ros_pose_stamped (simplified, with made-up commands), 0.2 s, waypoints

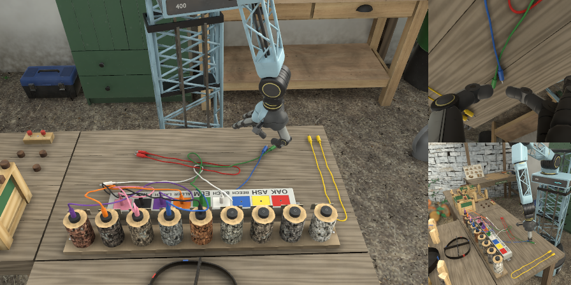R 541 151 854, -13 7 -99, -83 -55 7, 23, tips 0 -24 158, 30 125 156, 0 22 160, -30 124 157. Camera 1418 -291 1751, -70 19 -69, 28 96 -1
pose: {position: {x: 0.5413, y: 0.1513, z: 0.8538}, orientation: {x: -0.878, y: 0.472, z: 0.075, w: 0.001}}
gripper: {position: 0.0225}
thumb: {thumb_x: 0.0000, thumb_y: -0.0241, thumb_z: 0.1583}
index: {index_x: 0.0303, index_y: 0.1252, index_z: 0.1563}
middle: {middle_x: 0.0000, middle_y: 0.0217, middle_z: 0.1599}
ring: {ring_x: -0.0303, ring_y: 0.1244, ring_z: 0.1570}

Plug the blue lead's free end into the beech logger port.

pose: {position: {x: 0.5304, y: 0.1524, z: 0.8483}, orientation: {x: -0.906, y: 0.417, z: 0.075, w: -0.004}}
gripper: {position: 0.0224}
thumb: {thumb_x: 0.0000, thumb_y: -0.0246, thumb_z: 0.1583}
index: {index_x: 0.0303, index_y: 0.1253, index_z: 0.1562}
middle: {middle_x: 0.0000, middle_y: 0.0214, middle_z: 0.1598}
ring: {ring_x: -0.0303, ring_y: 0.1245, ring_z: 0.1569}
